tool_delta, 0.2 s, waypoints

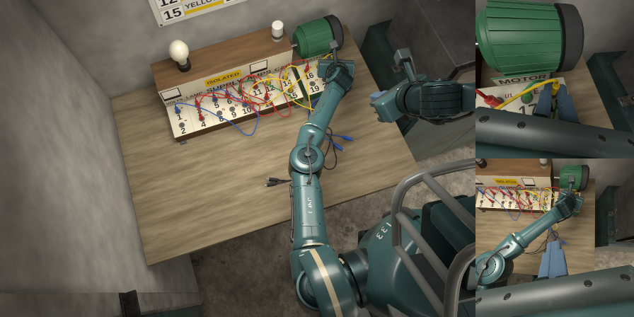R 257 791 417, -23 84 49, 84 -8 54, 0. L 236 1118 735, 7 64 76, 100 -1 -8, 11. Base. Camera 2051, -7 94 33, 100 8 0

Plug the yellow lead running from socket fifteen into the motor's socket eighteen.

R500500500 L514502489500500500489 B500500500
